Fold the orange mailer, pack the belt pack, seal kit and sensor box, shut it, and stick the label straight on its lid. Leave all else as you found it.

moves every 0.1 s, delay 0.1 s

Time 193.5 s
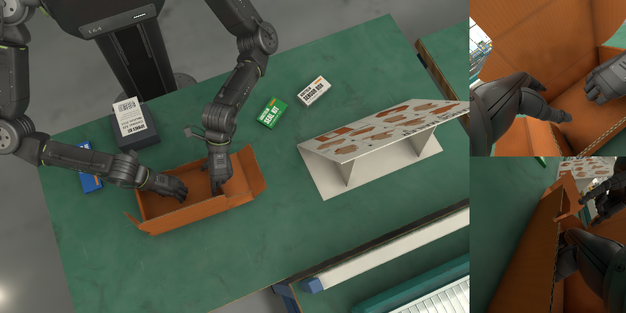C572 R453776310504596473600498509037t513514605i518561605m503565605r490566602l477567592e359720336 L483753315479597488478507597045t526498606i511418606m505463562r492466555l482467550e516730410

Ri501497501 Lt490506499
Rt510510499i501498501 Lt494503499
Ri500499501
Ri500500501 Li501499500m500500501
Rt510509499i500501501 Lt500502500i502498500m499499512r500500503l500501501
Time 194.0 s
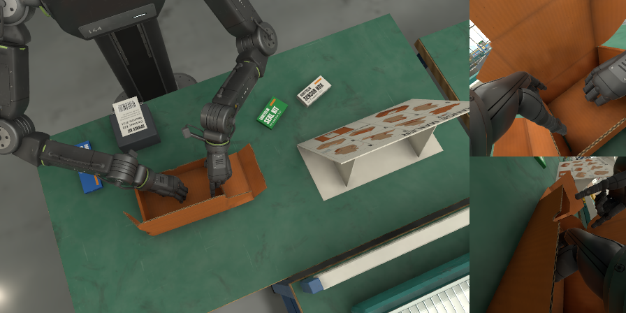C572 R453775310505596473600498509037t513514605i518561605m503565605r490566602l477567592e358720336 L482753315479597488478507597054t513506605i512416605m505463562r492466555l482467550e515730409

Ri501502501 Lt500503499i503497499m498487530r499500522l501502513
Rt510509499i501503500 Lt500504499i504496499m498461539r496474544l499490533
Rt510508499 Lm499451529r498450541l495461538
Ri500504501 Li502496499m500462512r499451522l493445520
Ri500504501 Lm500483500r501471503l494456501
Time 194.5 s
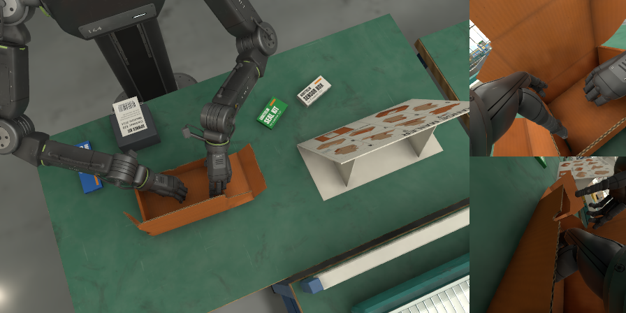C572 R453776310504596473600498509036t513515604i518563605m503565605r490566602l477567592e358720336 L482753315479597488478507597080t513510603i517413605m503422606r489433603l479445591e516730409

Rt509506499 Lm500493499r500486498l499482495
Ri500505501 Li500501500m500499499r500494499l500495498
Ri501506501 L511499502500498501500t500497501
Rt510505500i501507501 L525496507499496504500t500492502i500504501m500504500r500502500l501501501
L542492513497492507500t500496501r500503500
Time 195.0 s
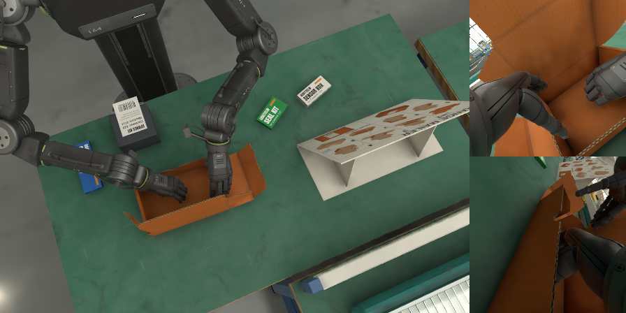C572 R453776310505596473600498510037t513515604i518563605m503565605r490566602l477567592e358720336 L483753315479597488477507597081t513509604i517413605m503413605r490412602l476414587e516730410

Ri501507502 L557489518496490510500t500496501i500506501m500504500r500505500l501503502
Rt509503501i500508502 L566490521495489511500t500490502i500509501m500505500r500503500l500502501
L570494523494489512500t500496500i500501500m500501500e530482549
Ri501510501 L571503524494490513500t500490501i500503501m500503501
Rt510503500i501511501 L570513523494491514500t500505498i500496499m500499500
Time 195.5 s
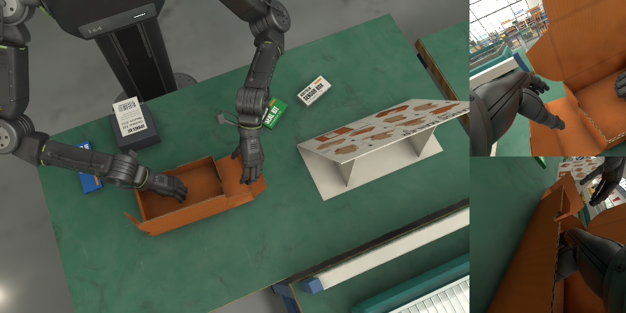C572 R453776310505596473600497510036t513515604i517562605m503565605r490566602l477567592e358720336 L505749323469592479464509593067t513499606i517420606m503418605r490417602l477417588e525727424

Rt510502500i501512501 L560524519495492513500i500498499
L544534513496493511500
Rt510501500i501513501 L521543505496494508500
L499551497497496506500m500501500r500501500
Rt510500501i501514501 L482547492497496503500i500499500m500500501r499500500
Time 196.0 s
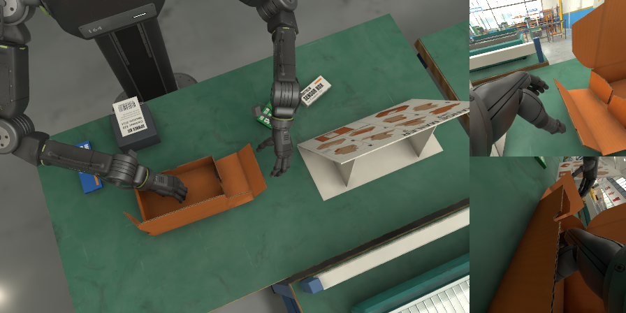C572 R453776310505596473600497510036t513515604i517562605m503565605r490566602l477567592e358720336 L522757329458585470455509589073t513503604i517418605m503417605r490417602l477417588e530723437

Ri501515501 L473533489497497501500m500499500r500499500
Rt510499500i501516500 L472514488497498498500m500499500r500499500
L475499489497501495500i500501500m500501499r500501500
Rt510498500i502517500 L479489491497503492500t500501500i501500500m500499500r500499500l500499500
L483485492498504491500t500500501i500501500m500501500r500501500l500501500
